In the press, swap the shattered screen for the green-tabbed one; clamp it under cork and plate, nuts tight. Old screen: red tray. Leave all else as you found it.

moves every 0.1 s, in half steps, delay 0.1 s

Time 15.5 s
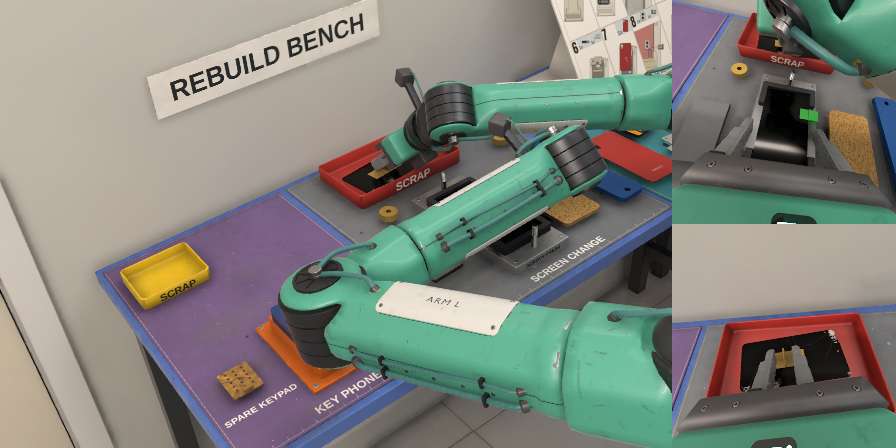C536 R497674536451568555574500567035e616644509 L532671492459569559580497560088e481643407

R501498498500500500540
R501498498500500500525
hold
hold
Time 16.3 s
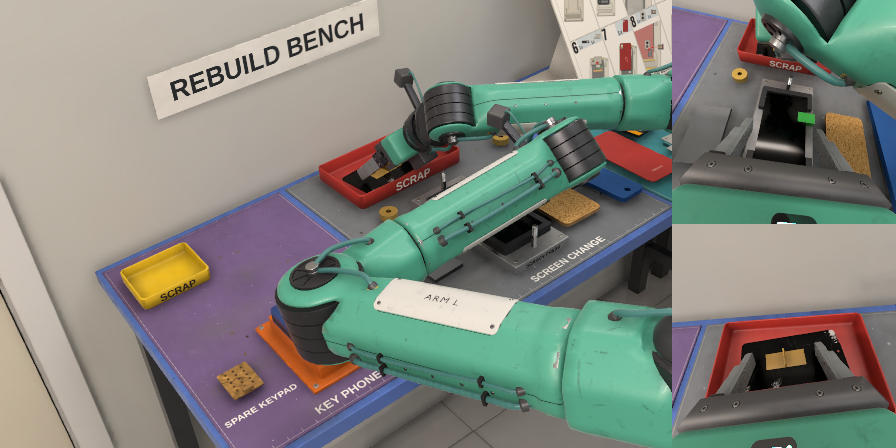C536 R497675536452568555574499567088e616643509 L532667492460569560581497558088e480641407

R501484498 L431464517502516501500
R499466497 L414482520500516500500
R512450492500502500500 L406494523502518501500
R533440484500504500500 L406498523502518501500
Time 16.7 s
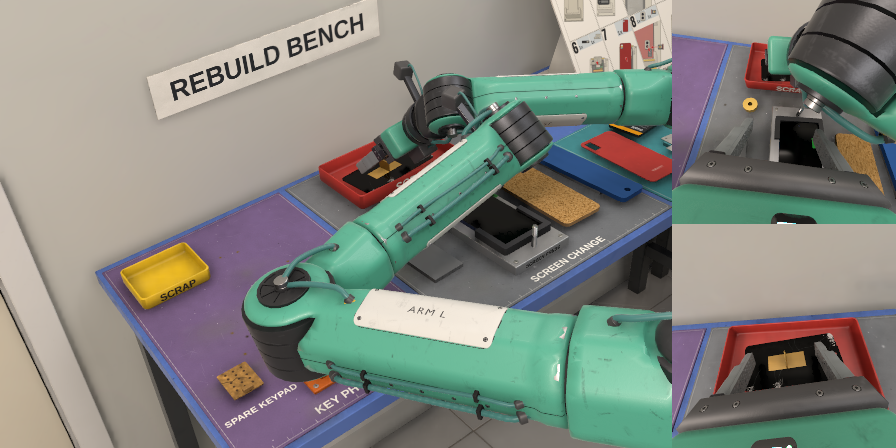C536 R497671535452568555574499567088e616642509 L519661496465569563587497550088e473636396

R556448473500506500500 L414506520502516501500
R578470465500506500500 L428514518502516501500
R590490457498506499500 L448524513502516501500
R596498454 L473530507502514501500
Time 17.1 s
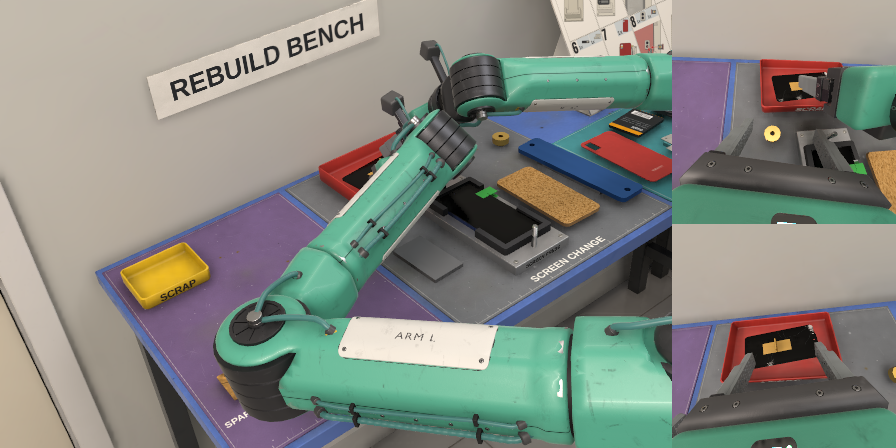C536 R510662529454568557577499564088e623639513 L498663500474568569593497537088e468636384

R596498454500504500500 L492526503
R598500454500506500500e564506518 L500512500
R596500454498506499500 L503500499500502500500
R596500454498506499500
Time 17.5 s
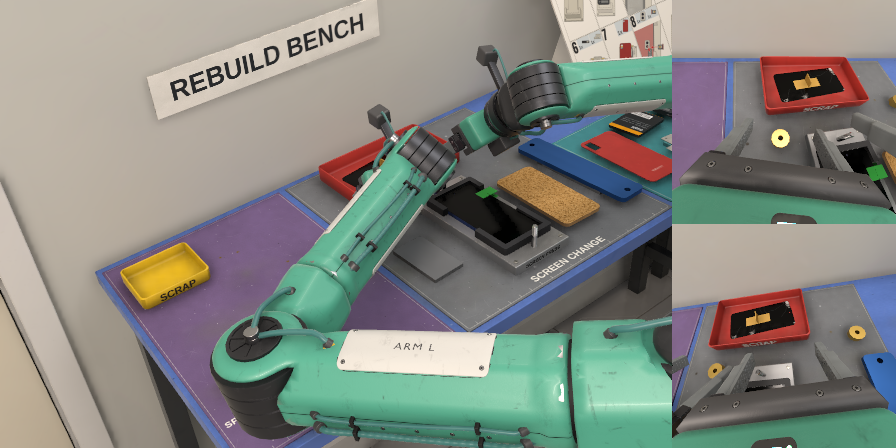C536 R530661519455568558579500561088e638641518 L496668501478568570594498533088e467638380

R594500453498506499500
R594500453499506497500
R588504457499506497500
R578512463500506500500
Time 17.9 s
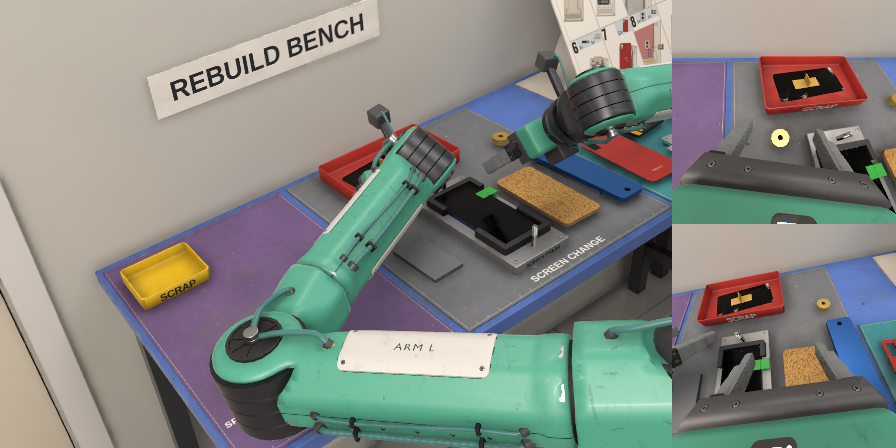C536 R549661509458569559581500558088e650643520 L496668501478568570595497532088e467638380

R559522472500504500500
R536530484498504499500
R515526491
R504514495
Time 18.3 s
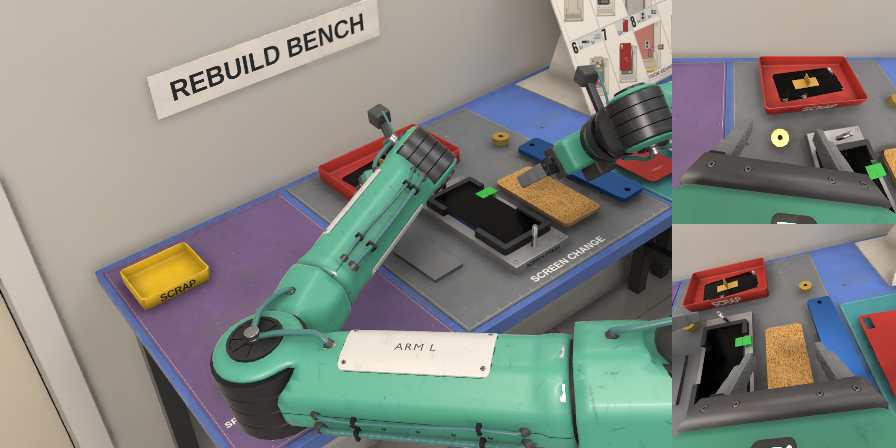C536 R560665505460569560583500556088e658646520 L496668501478568570595497532088e467638380

hold
hold
L503498499499500502460
L503498499499500502460
L501498498500500500466
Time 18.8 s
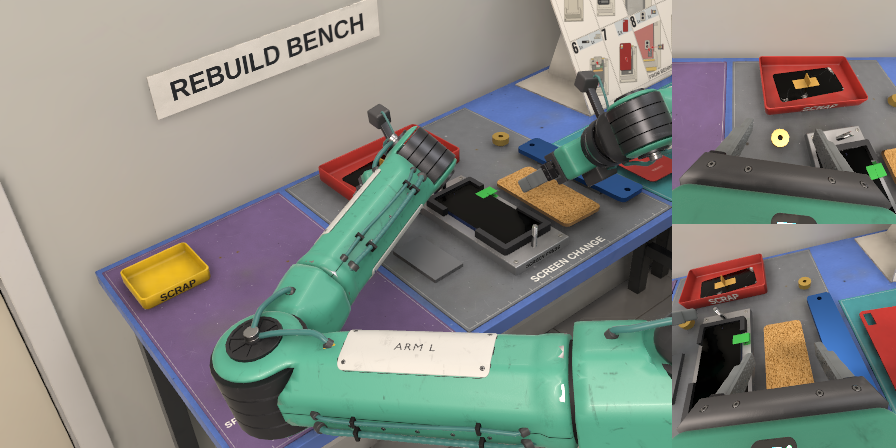C536 R560667504460569560583500555088e659647520 L496668501478568570595498532078e467638380

L501498498
hold
R503498499
R503500499 L501500498
R501512498 L501510498
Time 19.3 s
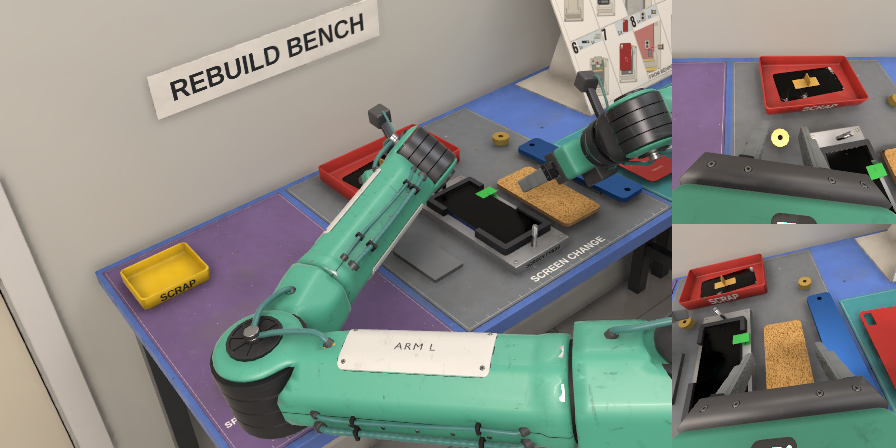C536 R560667504460569560583500555088e659647520 L496668501478568570595498532044e467638380

R500522500e503508497 L501522498
R499528502e505508498 L501528498
R502526501 L501526498502498501500
R503522499 L501522498
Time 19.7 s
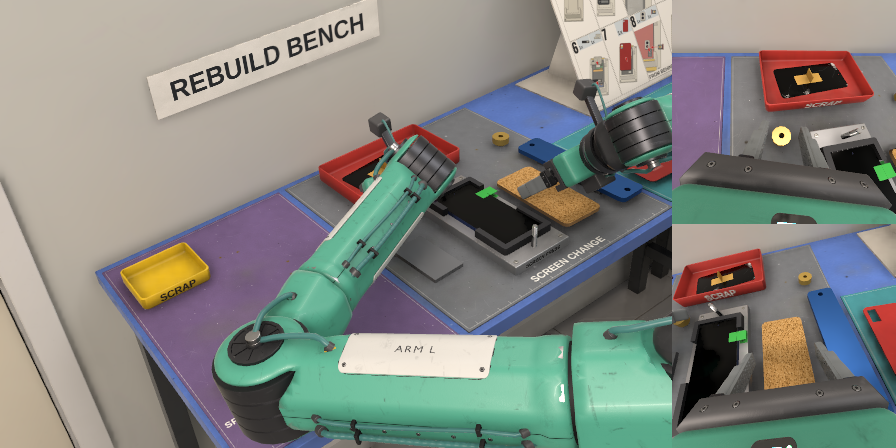C536 R560671505460569560583500555088e659648520 L496672501478568570595498532044e467640380

R500516500 L501516498
L501508498
hold
hold
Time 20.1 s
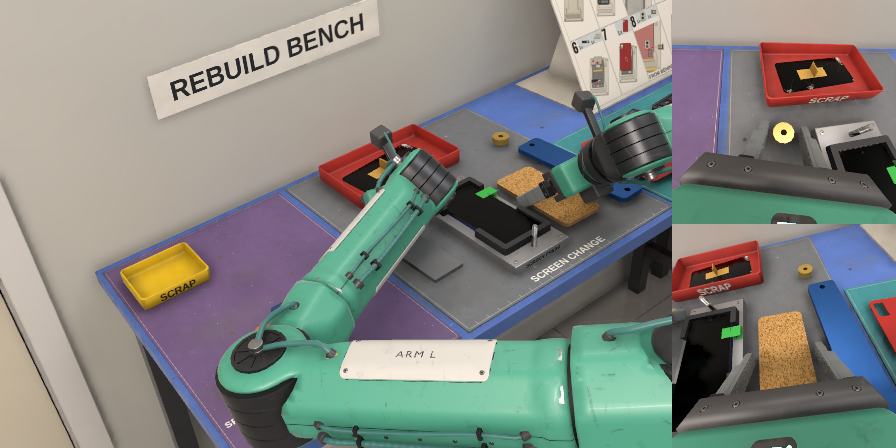C536 R560675505460569560583500555088e660650519 L496676501477567570594498533044e467642379

hold
R501498498500502500460 L503498499500500500460
R501498498500502500460 L503498499500500500460
R501498498500500500460 L501498498500500500461
R503498499500498500490
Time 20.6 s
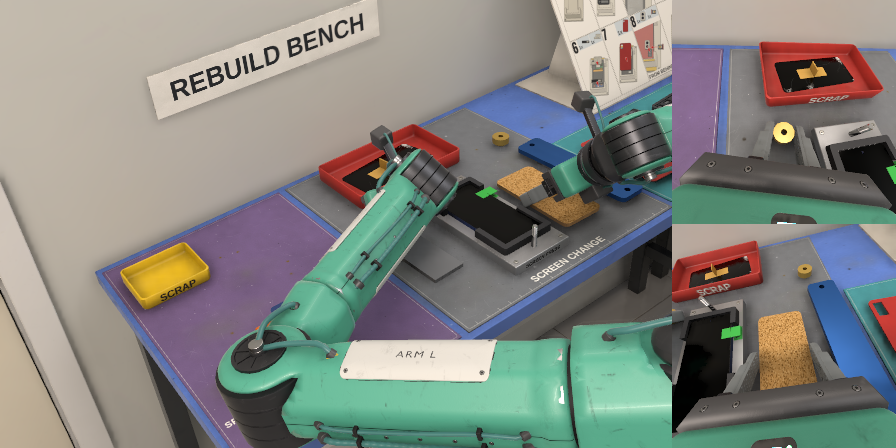C536 R560675505461569560584500555074e660651519 L496676501477567570594498533028e467642380

R501488498500500500490 L501486498
R499468497500500500490 L501462498
R484452491 L500438491
R463448479500498500500e447458506 L499420478
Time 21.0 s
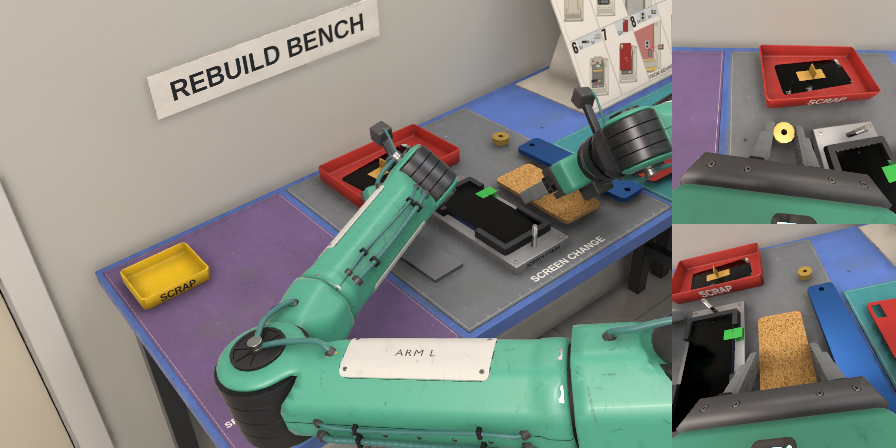C536 R560673505461570560584500555074e659649519 L496673501477568570594498533028e467641380

R439460465500498500500e422430508 L497428453
R421478455e407432502 L494452421
R420492453500498500500e409454492 L494478398
R427498458499496502500e419462485 L496490388e486484401
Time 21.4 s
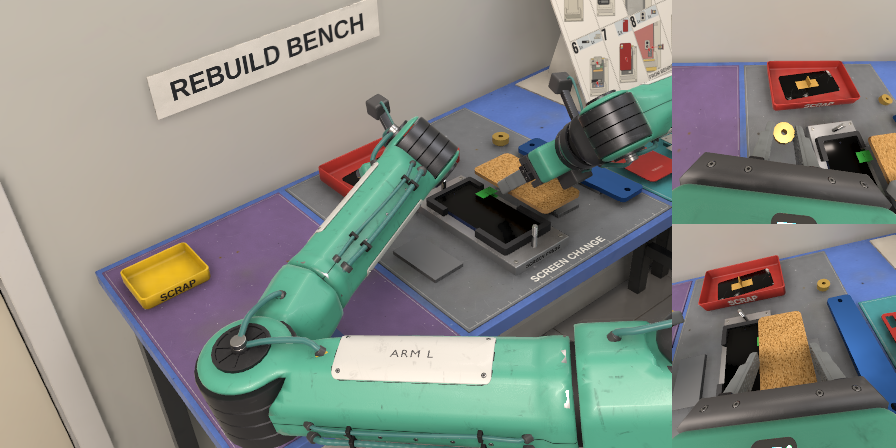C536 R550665500460570560583500556074e644638520 L496660494477567570594498533028e464634372

R444506468e439480483 L499498387
R465516480 L498498389
R483518488500498500500 L497500395
R495508496 L497500404498500499500
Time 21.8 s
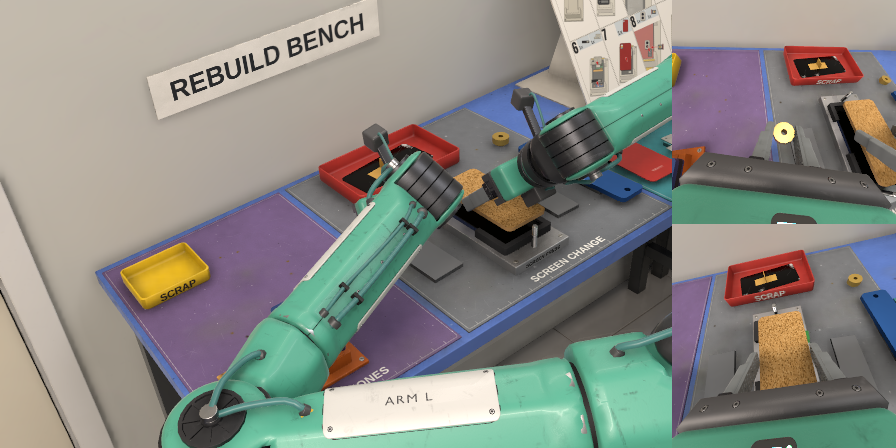C536 R536666492459570559582501557074e630633517 L494658470477567571594498533028e461631349

L499500420
L499498440
L500498462
hold
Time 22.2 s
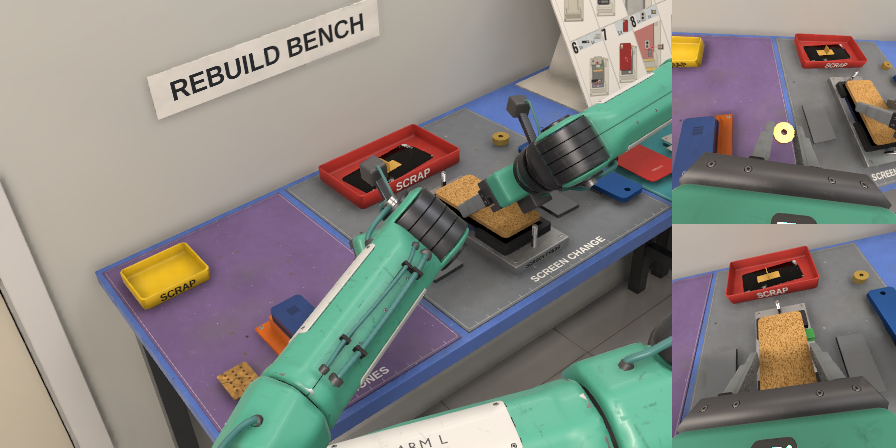C536 R534668491458570558582500558074e629634517 L493658450477568570594498533028e463629330

hold
hold
hold
hold
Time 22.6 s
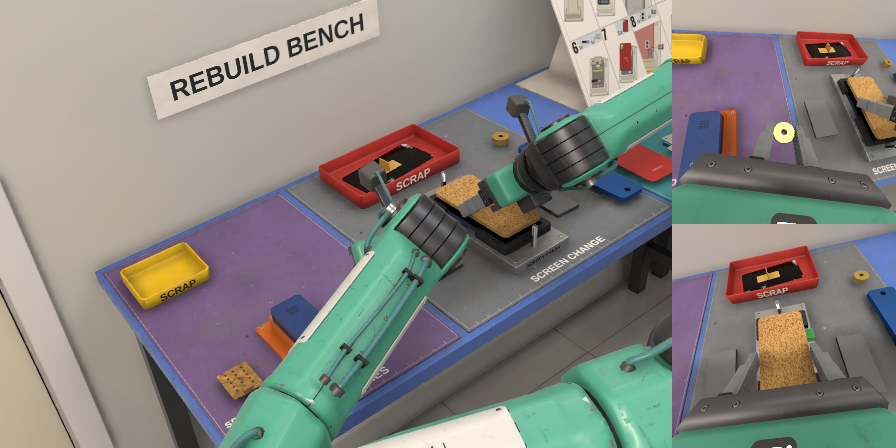C536 R534668491458570558582500558074e629634517 L493659448477568570594498533028e464628328

hold
hold
L504496500
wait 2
L503498499
hold
R504504502
R504510502
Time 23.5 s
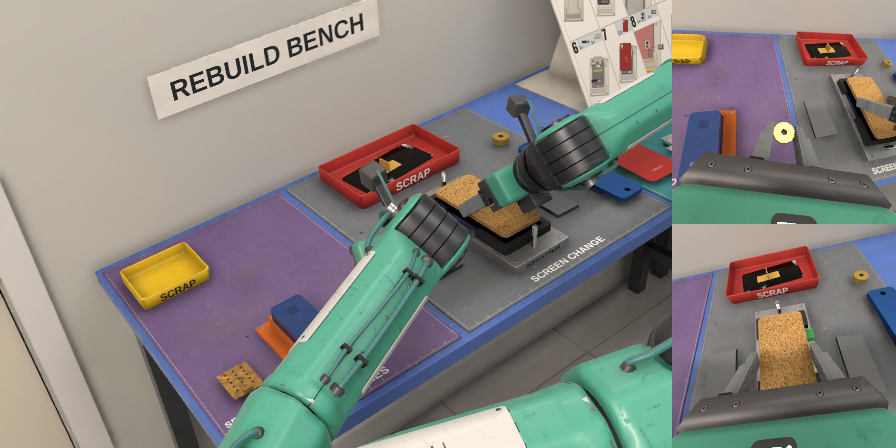C536 R534668491458570558582500558074e629634517 L493658448477568570594498533028e464628328

R504512502
R502510501
R503508499
R503506499
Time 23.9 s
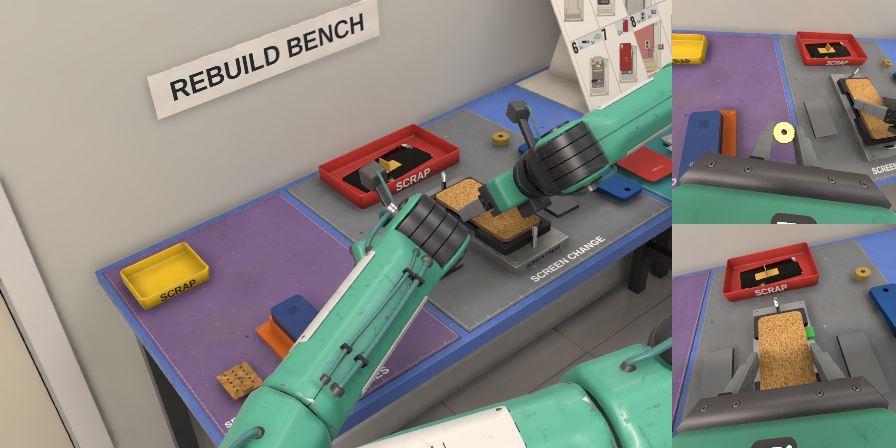C536 R534671492458570558582500558074e630635517 L493659448477568570594498533028e464628328

hold
hold
R503500499500500500514
hold
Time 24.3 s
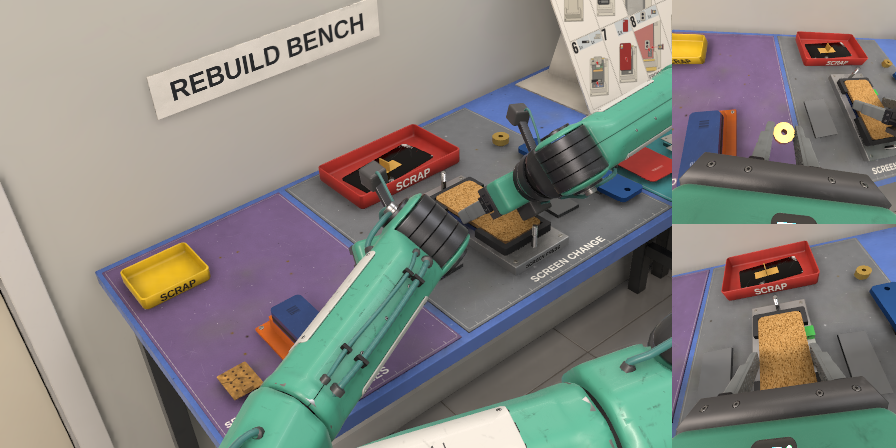C536 R534671491458570558582500558074e630636517 L493659448477568570594498533028e464628328

hold
hold
R503494499
R505476502
R513458506
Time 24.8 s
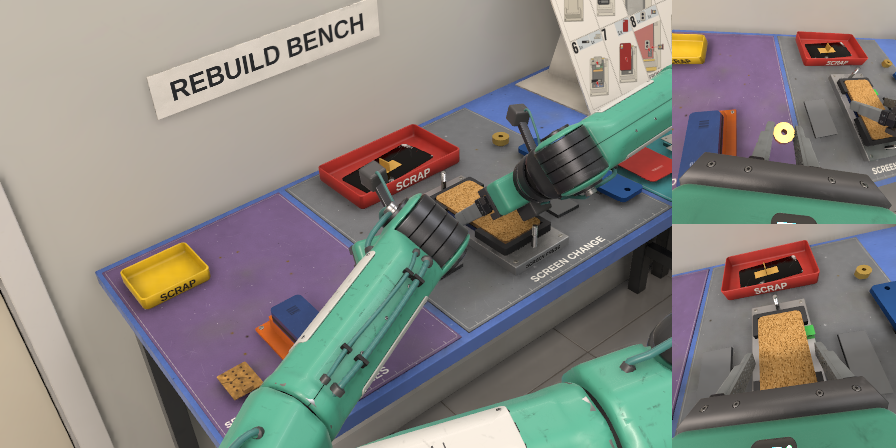C536 R534671491458570558582500558088e630636517 L493659448477568570594498533028e464628328

R532454521501500503500
R553462537503498503500
R573478551e589486523
R582490557e603490521
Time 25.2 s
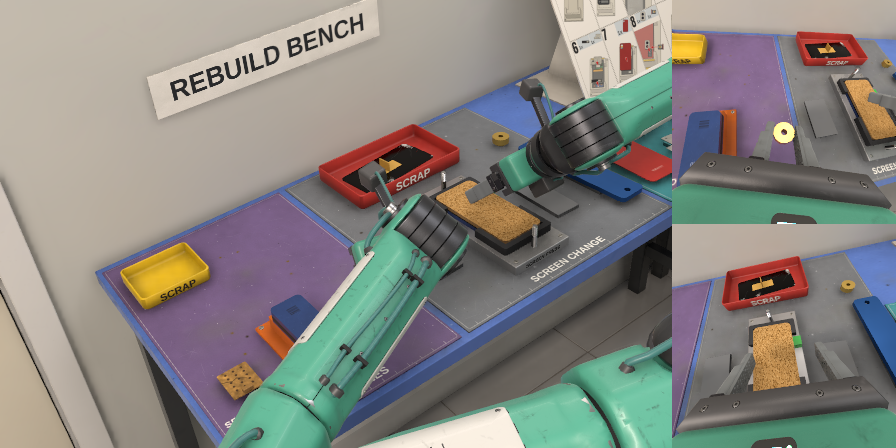C536 R540663496457569559581501558088e637632519 L493659448477568570594498533028e464628328

R585496559502500501500e613494517
R585498559504498502500e615494508
R585500559e620498502
R583500558502500501500e619500495
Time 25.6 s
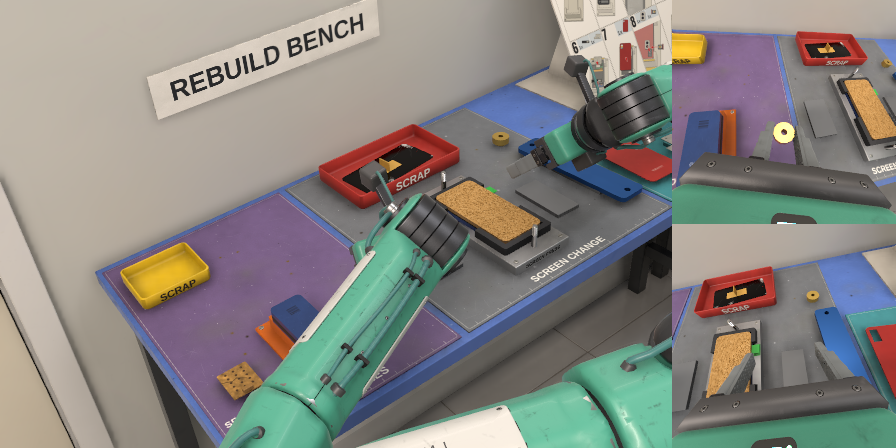C536 R558662508456567559581501559088e661630523 L493659448477568570594498533028e464628328

R573506551501500503500e604500488
R562516542e588504485
R540524527502500501500e556508488
R520528514
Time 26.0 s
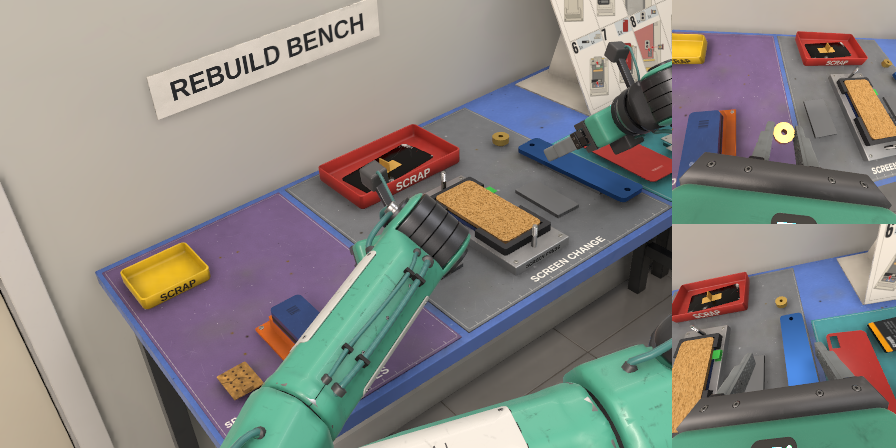C536 R573664519455566560580501559088e684630521 L494658448477568570594498533028e464628328

R506518505
R504506502
hold
hold
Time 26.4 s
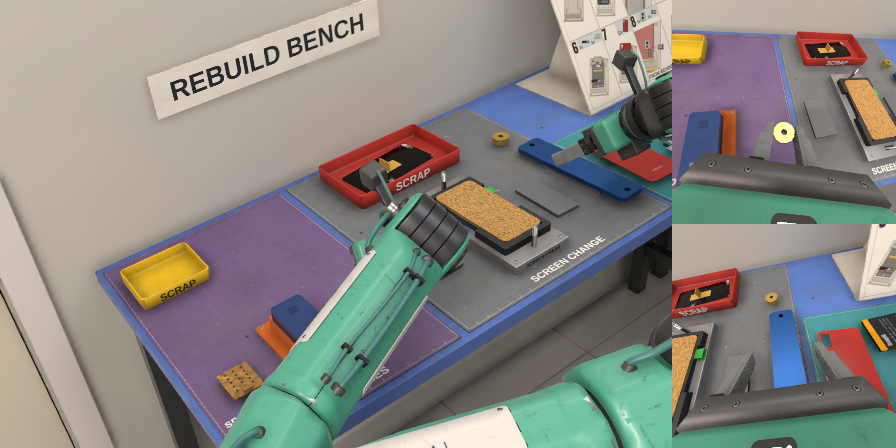C536 R576668521455566560580501559088e688631520 L493659449477568570594498533028e464628328

R501510498500498500486
R498522499
R498526499
R498524499
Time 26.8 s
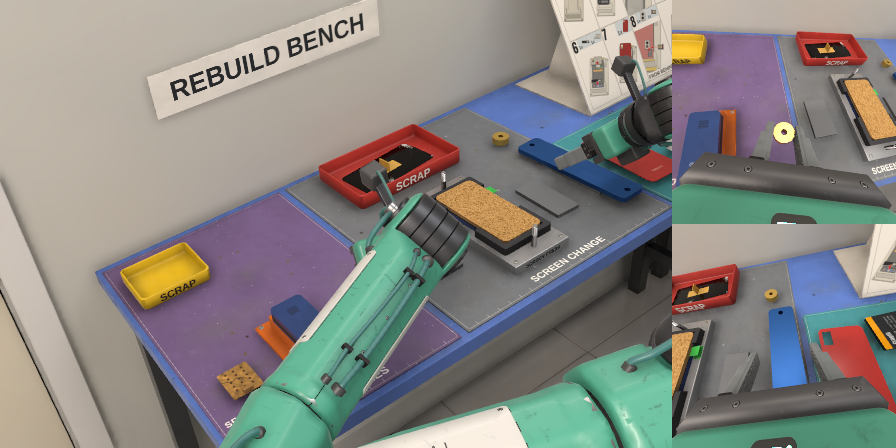C536 R576670521454566560580501560074e688633520 L493658448477568570594498533028e464628328

R500520500
R500516500
hold
hold
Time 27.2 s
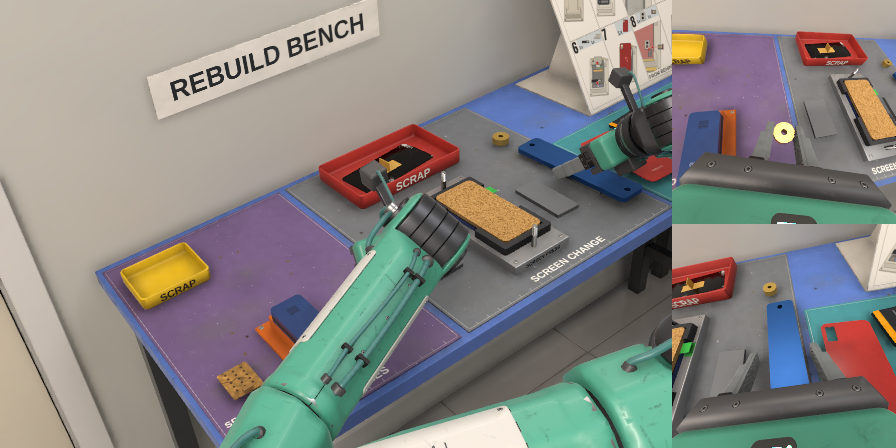C536 R575675521454566560580501560074e687635519 L493658448477568570594498533028e464628328

hold
R503498499502500501460
R503498499502500501460
R503498499500500500460
R501498498500500500460
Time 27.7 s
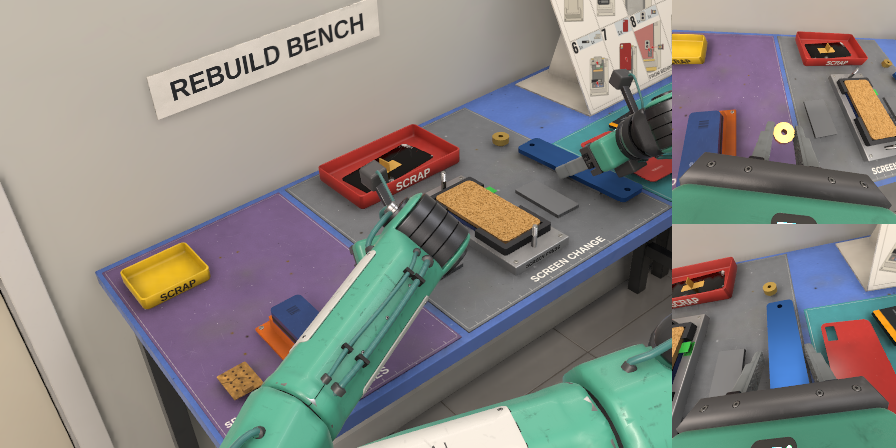C536 R575675522454565560580500560049e688636519 L493658448477568570594498533028e464628328

R501498498500500500490
R501498498500500500490
R501486498500500500490
R501464498
R494440495e486470507
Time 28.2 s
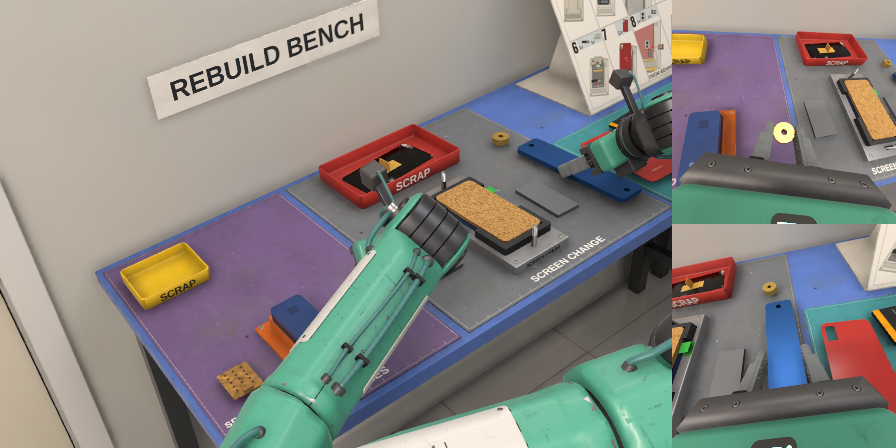C536 R575675521454565560580500560049e687635519 L493658449477568570594498533028e464628328

R481426483e466464511
R459434466e436472515
R434458448500502500500e396486516
R418480438e378500512
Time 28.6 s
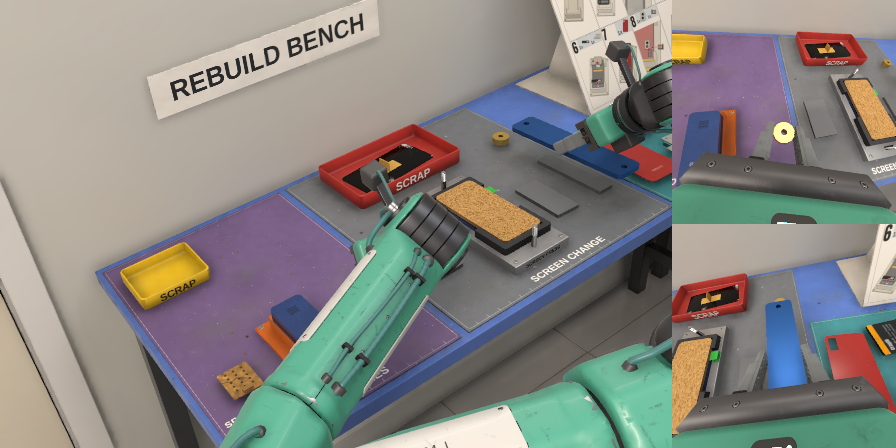C536 R572663519455566560580500560049e681629522 L494658449477568570594498533028e464628328

R414492434e371506503
R414494432e375504496
R416498433e378502488
R421498437e389502482
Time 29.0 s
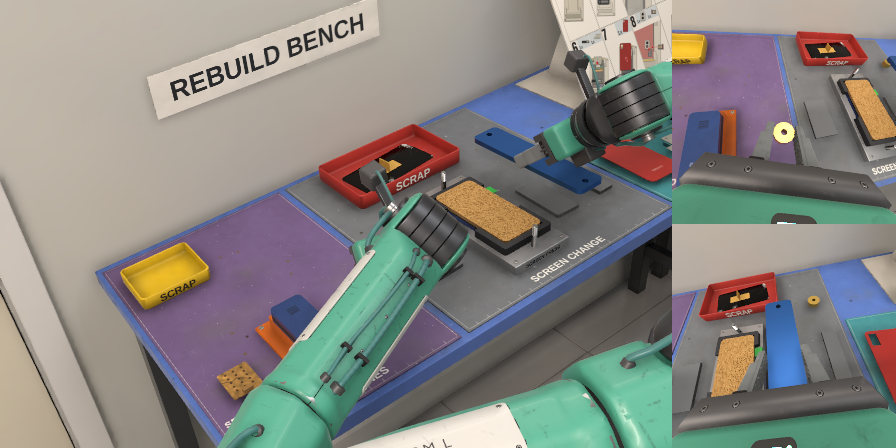C536 R555659507456566561581500559049e654629523 L493659449477568570594498533028e464628328

R429496443
R444502455501502503500
R463512470
R481514483
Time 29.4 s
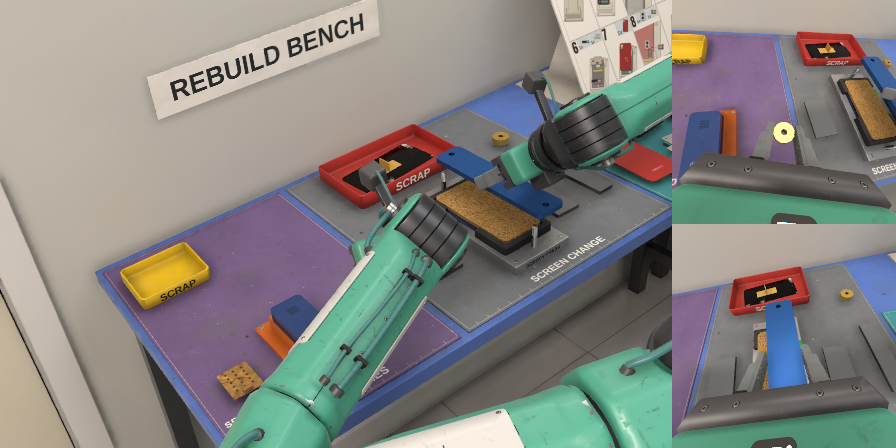C536 R537660493456566561581500558049e632630518 L493658448477568570594498533028e464629328

hold
R501498498
hold
hold
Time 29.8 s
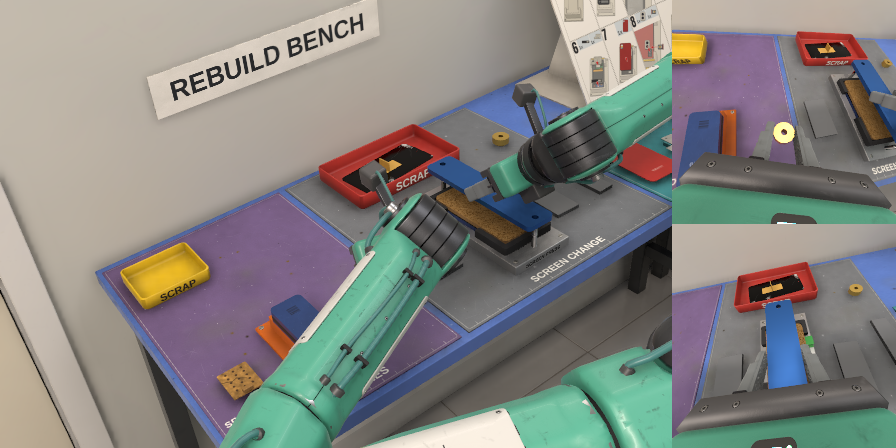C536 R534662491456565561581501558049e629631517 L493658448477568570594498533028e464629328

R503496499500500500500
hold
R504500500
R504504500500500500500
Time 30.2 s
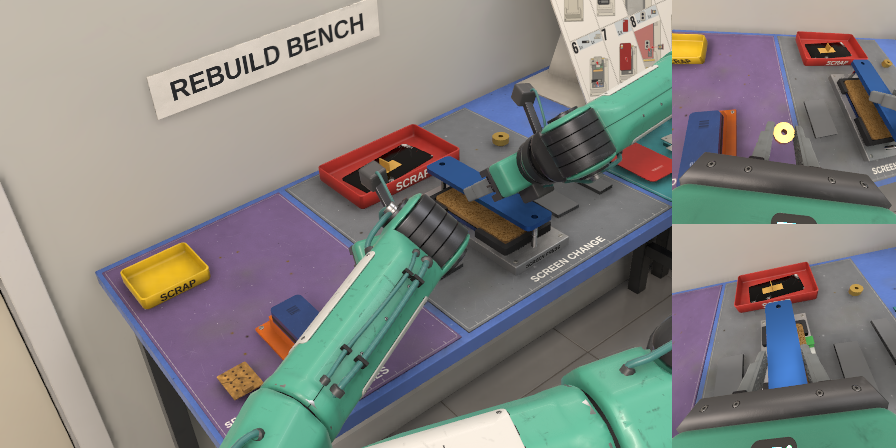C536 R534662491456566561581501558049e629631517 L493659448477568570594498533028e464629328

R504508500
R504512500
R503516499500500500500
R503518499
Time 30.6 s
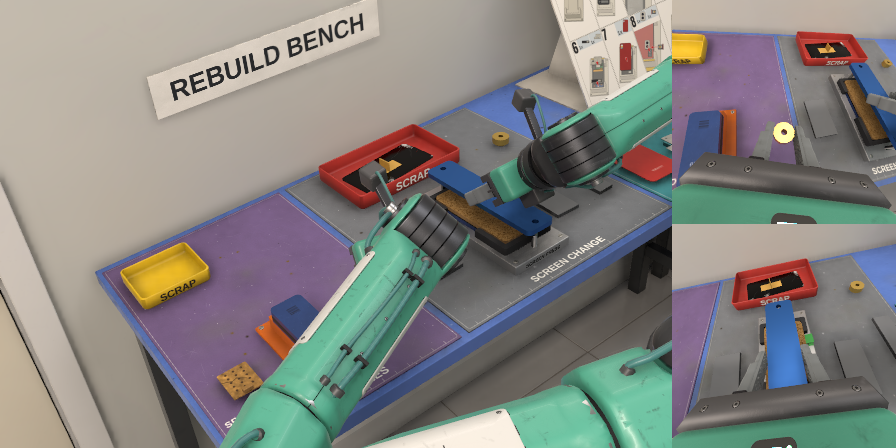C536 R534665491456566561581500558049e629633517 L493659448477568570594498533028e464629328

R503520499
R503518499
R503510499
hold
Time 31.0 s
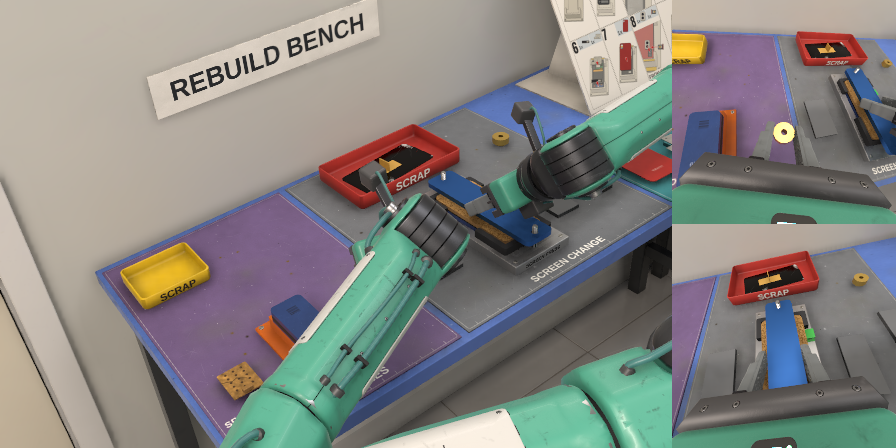C536 R534669491456566561581500558049e629635517 L493659448477568570594498533028e464629328

hold
hold
R502498501500500500513
hold
hold
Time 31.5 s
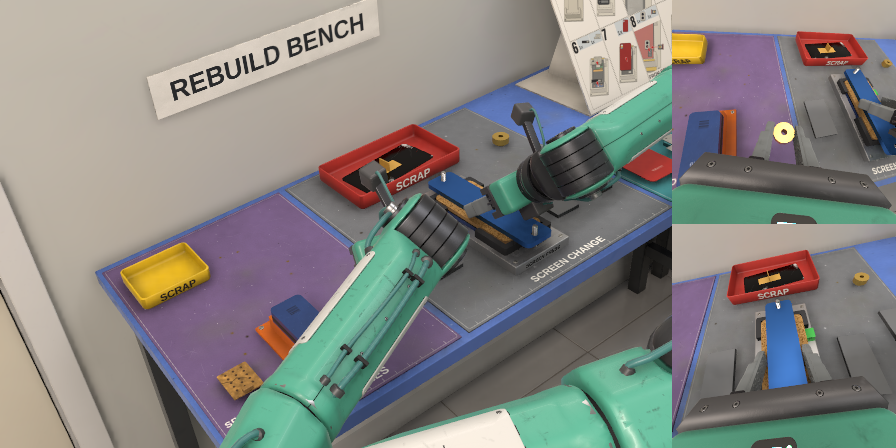C536 R534669491456566561581500558062e629636517 L493658448477568570594498533028e464629328

hold
R505488502 L508498512500502500500
R507470510500498500500 L516498533500506500500
R509460528500496500500 L527498561499510502500
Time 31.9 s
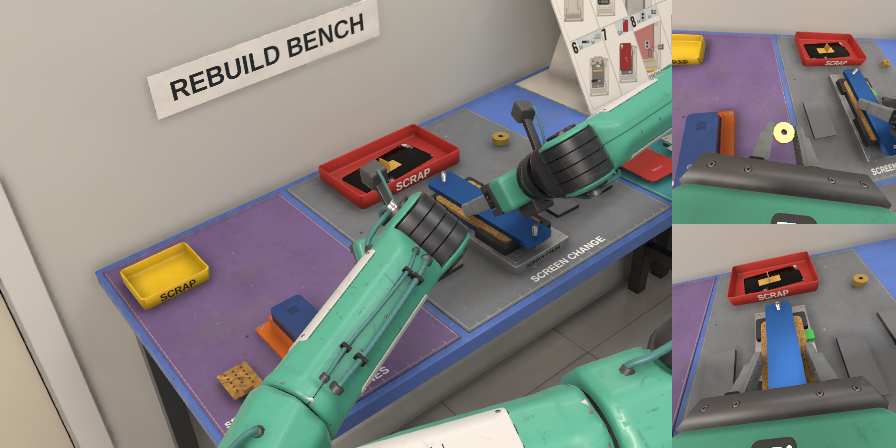C536 R534668491456566561581500558062e630635517 L494659450478568570595498532028e464629329

R516466556498494499500e551472519 L536496580501516503500e491510593
R522478578498492499500 L543496594502520501500e495508603
R527490591498492499500 L544496601502520501500e499510607
R527496596498492499500 L545498604500520500500e506510613
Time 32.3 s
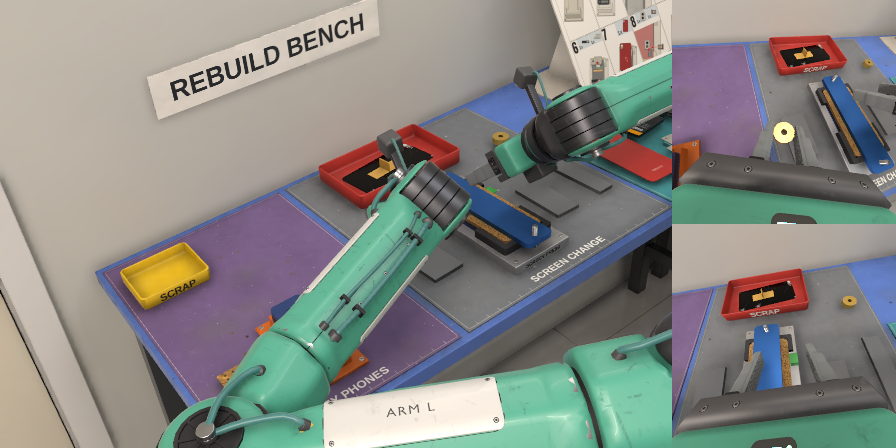C536 R537662504454567558578500562062e640630520 L501658468486568572598498520028e461631347

R528498598500490500500 L547498605500520500500e511506611
R528498598500490500500 L547496605502520501500
R528498597498492499500 L545496604502520501500
R527498596498492499500 L543496599502520501500
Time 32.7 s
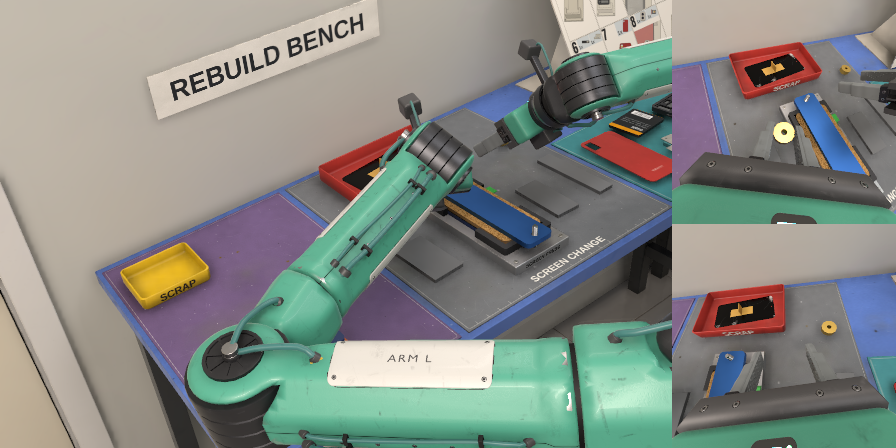C536 R542662523451567555574500567062e657629523 L509659488495568573600499507028e463632370

R525498595500492500500 L539496588502520501500
R524504588500492500500 L532500570502518501500
R521514574500492500500 L522508548502516501500
R516524551500492500500e525504498 L513510526502510501500
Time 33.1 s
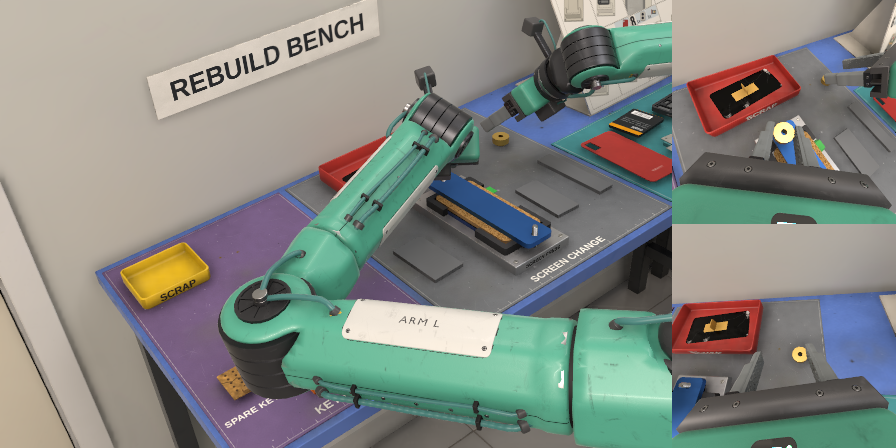C536 R547663543448568551570500571062e668629523 L518659508506568573600499493028e469632388

R508530526500494500500 L505504509
R502524510500496500500
R500512500
hold
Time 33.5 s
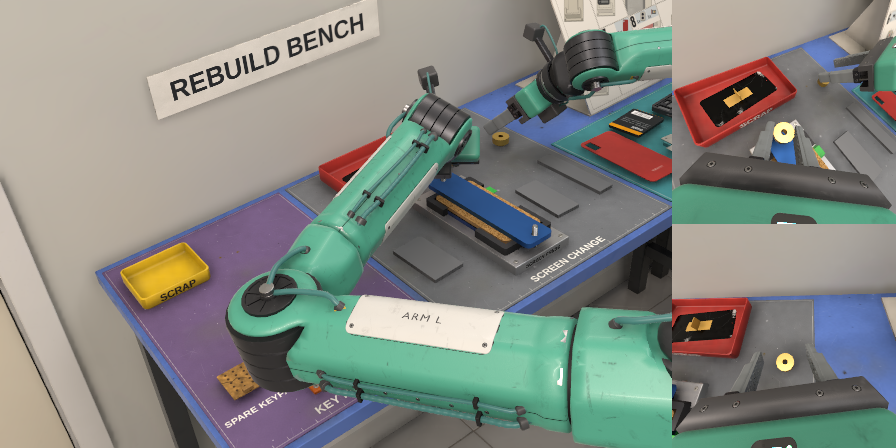C536 R549669551446569548567501575062e672630523 L519660512509567574599500488028e470633391

L501498498
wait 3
R499498497 L499498497
R497498497 L497498497
hold
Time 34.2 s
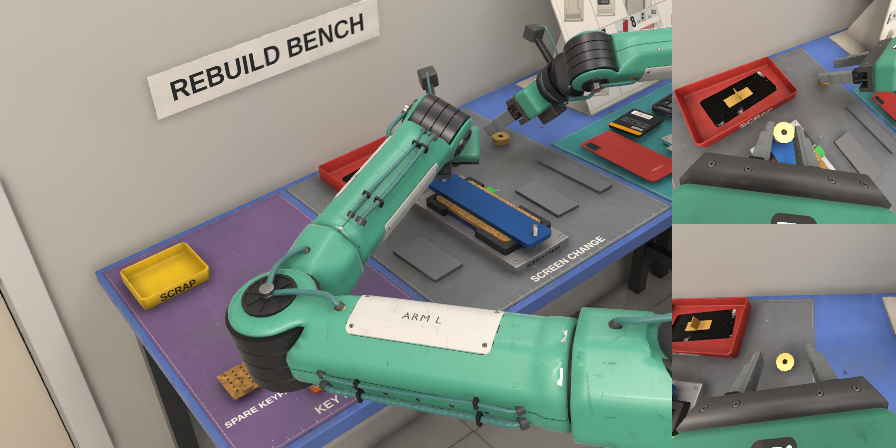C536 R549669551446569548567501574062e672630523 L519660512509567574599500488028e470633391

hold
hold
R501508498500500500492 L503504499499500497500
R502520496 L504508500
R502526496 L504510500
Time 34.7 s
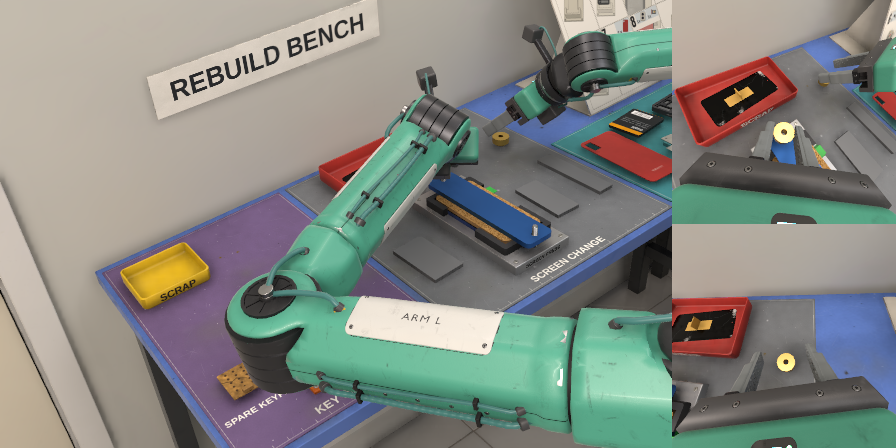C536 R549669551446569548567500574062e671631523 L519660512509567574599499488028e470634390

R502524496 L504508500
R502520496 L503506499
R501514498 L503506499
R501508498 L501510498
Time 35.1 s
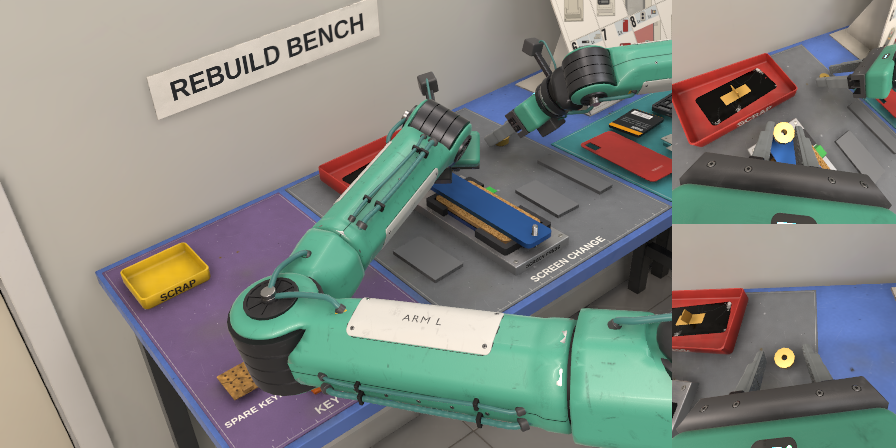C536 R549675551446569548567501574054e672634522 L520663512510567573599498488028e470635391

L501516498
L502514496
hold
hold
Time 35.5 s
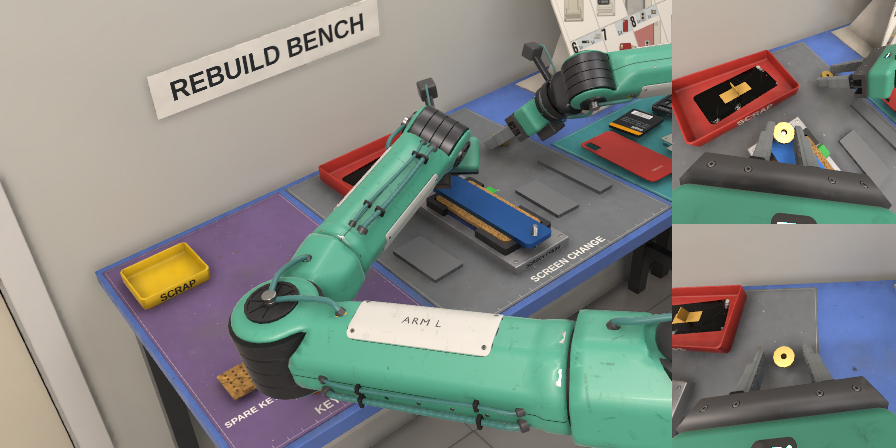C536 R549676551446569548567501574054e672634522 L519665512509567573599499488027e470636391

hold
R501498498500500500460 L503500497500502500518
R501498498500500500460
R501498498500500500460 L502498496
R501498498500500500469
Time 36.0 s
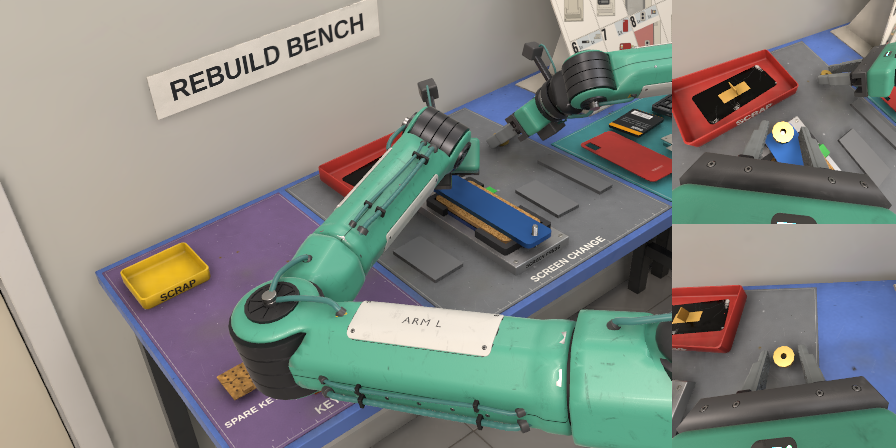C536 R549676551446569548567501574031e672634522 L520665512510567573599499488045e470636391

R501494498 L499498497498498499500
R499472497500498500500 L499498497488488497500
R500448496502496501500 L499498497478480495500
R499426482502492501500e503466503 L499498497475476493500
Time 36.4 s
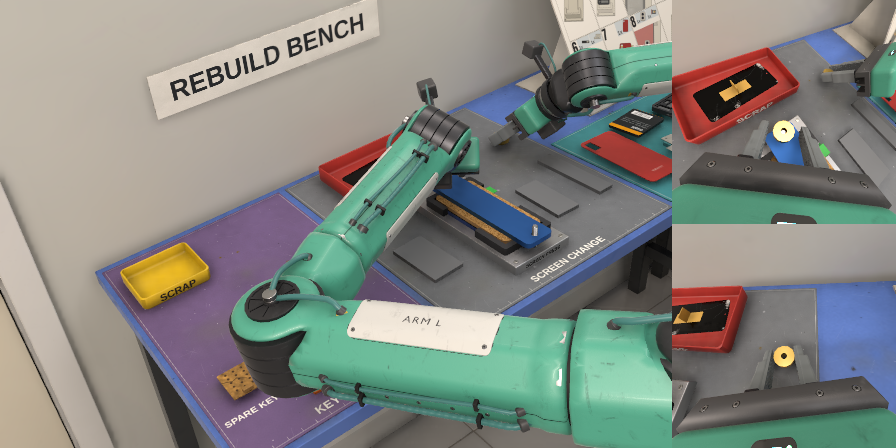C536 R549674551445569548566501575029e672634522 L519666512508570571600497491045e471635392

R500420462500488500500e507460503 L501500498473476492500
R498438427500488500500e505468502 L499500497472474494500
R500468399500488500500 L500498496472474494500
R498486385500488500500 L500498496472476494500
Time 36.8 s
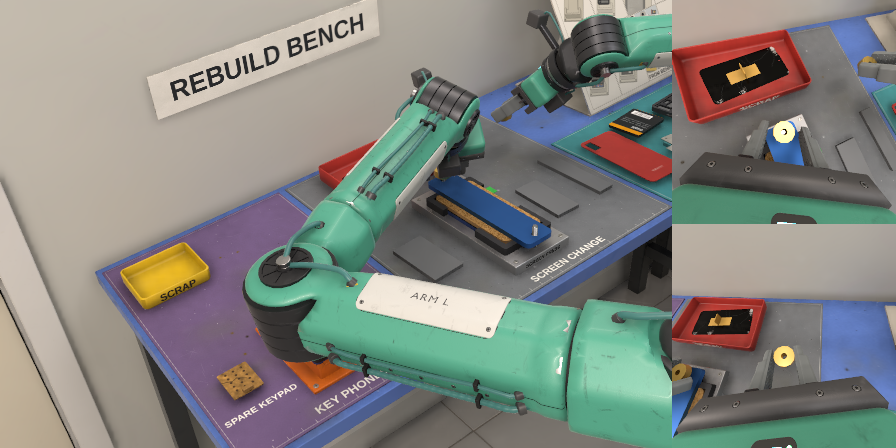C536 R549660542442568544561500579029e673626523 L519666512501582557599491510045e474631400

R499494383500488500500 L499500497473476492500
R497498382500488500500 L499500497473474492500
R497498382500488500500e471502502 L500500496472476494500
R499498381500486500500e469502501 L500498496472476494500
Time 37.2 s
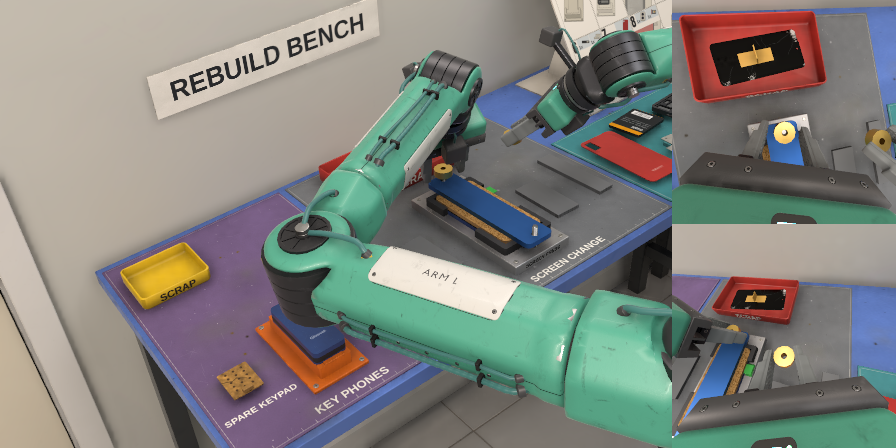C536 R549659518438568539554500584029e671627523 L519666511498592539595489531045e479627408

R499498381500486500500e460500501 L500498496473474492500
R499500381498488499500e452504500 L500498496473474492500e528488539
R499500383498488499500e442508498 L500500496472476494500
R498496394500488500500e445500499 L501494498474476495500
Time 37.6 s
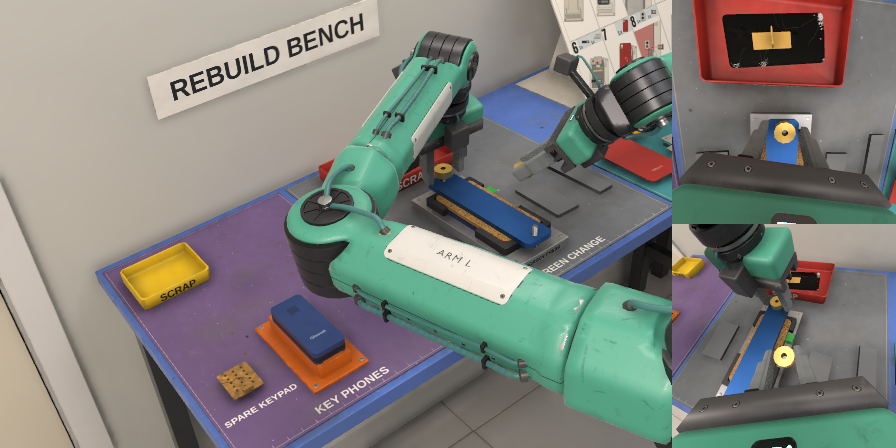C536 R549659493435568533546500589029e663627523 L519667511499598518587492549045e485624416

R499502405500488500500 L503498497477478494500
R497506428500488500500 L501496498485486495500
R499510449500490500500
R501508474
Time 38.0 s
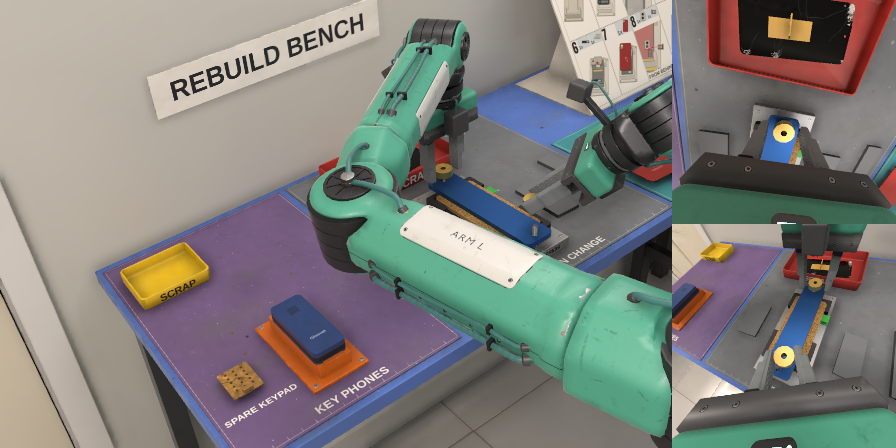C536 R548659474432568527538500593029e651628523 L519666511502600501578497562045e490623422

hold
R501498498
hold
R501500498
R501508498
